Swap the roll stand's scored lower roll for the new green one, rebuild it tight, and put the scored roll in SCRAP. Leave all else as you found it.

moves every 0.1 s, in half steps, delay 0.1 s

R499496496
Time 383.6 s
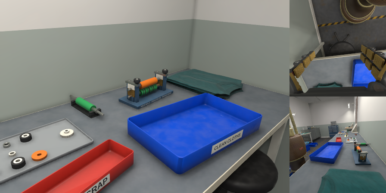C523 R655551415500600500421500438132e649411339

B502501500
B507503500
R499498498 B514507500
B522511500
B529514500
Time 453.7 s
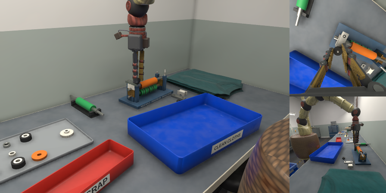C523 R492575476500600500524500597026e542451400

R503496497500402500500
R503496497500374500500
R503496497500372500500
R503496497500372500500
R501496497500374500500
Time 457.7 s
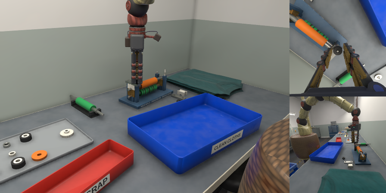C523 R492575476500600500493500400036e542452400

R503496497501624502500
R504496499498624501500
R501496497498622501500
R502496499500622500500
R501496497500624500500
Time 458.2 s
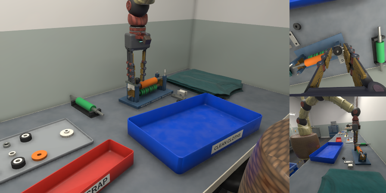C523 R492575476500600500409500459036e543452400

R501496497500624500500
R501496497501624502500
R501496497501624502500
R503496497500624500500
R502496499500624500500
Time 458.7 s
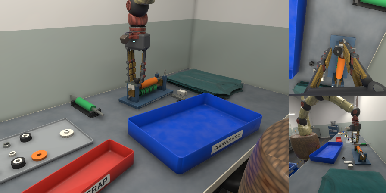C523 R492575476500600500422500562036e543451400

R500498500500624500500
R502498499501624502500
R501496497501616502480
R501494497500580500500
R502496499500540500500
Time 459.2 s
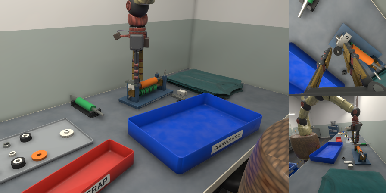C523 R492575476500600500514500599036e543451400

R502498499500514500500
hold
hold
hold
hold
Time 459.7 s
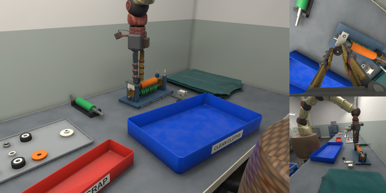C523 R492575476500600500524500597026e542452400

hold
hold
R501496497500450500500
R503496497500402500500
R503496497500374500500
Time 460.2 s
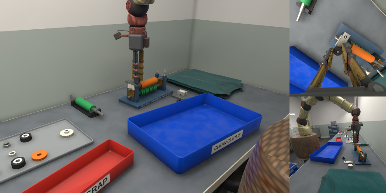C523 R492575476500600500503500600026e542451400

R503496497500374500500
R503496497500374500500
R503496497500374500500
R501496497500372500500
R501496497500372500500
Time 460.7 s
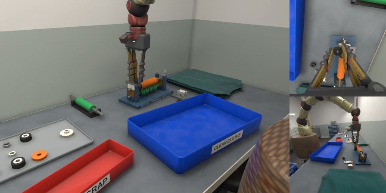C523 R492575476500600500407500538025e543451400

R501496497502374499500
R502496499502374499500
R502496499500374500500
R502496499500372500500
R500496500502372499500
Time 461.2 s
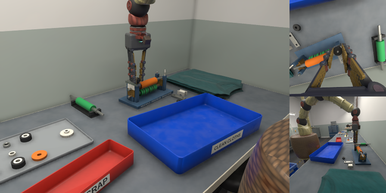C523 R493575476499600500418500443025e543451400

R499496498502374499500
R499496498502374499500
R499496498502374499500
R499496498502372499500
R499496498502372499500
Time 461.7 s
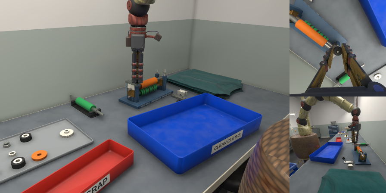C523 R493575476500600500515500401025e543452400

R499496498502374499500
R499496496503374501500
R499496496503374501500
R499496496501372502500
R499496496501372502500
